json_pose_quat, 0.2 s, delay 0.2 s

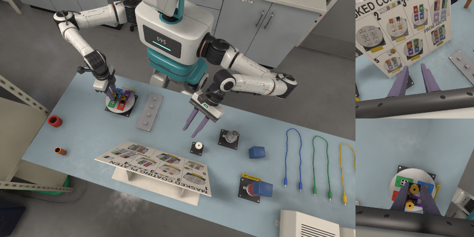R 414 -135 79, 0 0 -100, -93 -36 0, 32. L 412 317 190, 57 -10 -82, -18 -98 0, 36. Base. Camera 676 383 910, -36 -18 -92, -53 85 4
{"right": {"position": [0.414, -0.135, 0.079], "rotation": [0.001, -0.826, 0.564, 0.000], "gripper": 0.032}, "left": {"position": [0.412, 0.317, 0.190], "rotation": [0.027, 0.950, -0.086, 0.300], "gripper": 0.036}, "base": [0.000, 0.000, 0.000]}

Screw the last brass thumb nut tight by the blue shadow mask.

{"right": {"position": [0.414, -0.135, 0.078], "rotation": [-0.001, -0.987, 0.158, 0.001]}}
